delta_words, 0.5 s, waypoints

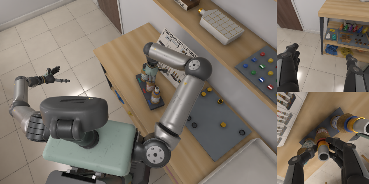R 62 954 562, 0 100 -2, -23 -2 -97, 29, tips 0 -23 145, 23 17 146, 0 24 147, -23 17 145. L -653 1137 708, 58 56 59, 68 6 -73, 126, tips 0 76 145, 23 -74 146, 0 -73 147, -23 -74 147. Base. Camera 1155, -2 90 43, 100 3 0

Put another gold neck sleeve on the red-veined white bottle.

R down 2 tipaway 0 open 9t500494500i500507501m500506500r500507501 L right 0t500500500i500500500m500500500r500500500 B500500500
